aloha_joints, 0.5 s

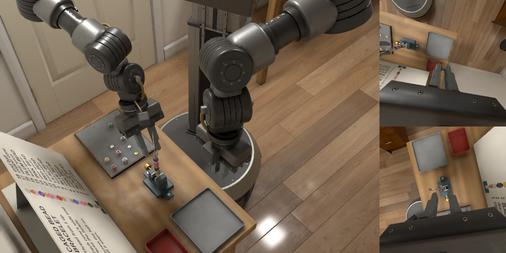R joints 87 4 -102 87 -55 -11 -72, 545 69 156, 19 36 -91, 88 -47 0, 25. L joints 112 26 -122 79 -71 23 118, 609 281 277, 0 -1 -100, 40 92 0, 11. Torso joints 831. Base. Camera 1091 430 1045, -57 -26 -78, -41 91 0
[1.951, 0.448, -2.132, 1.382, -1.246, 0.410, 2.063, 0.10, 1.512, 0.074, -1.776, 1.519, -0.960, -0.185, -1.255, 0.23, 0.831, 0.000, 0.000, 0.000]

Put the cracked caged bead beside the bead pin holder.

[1.951, 0.449, -2.132, 1.382, -1.246, 0.410, 2.062, 0.00, 1.515, 0.022, -1.774, 1.437, -0.957, -0.162, -1.276, 0.23, 0.831, 0.000, 0.000, 0.000]
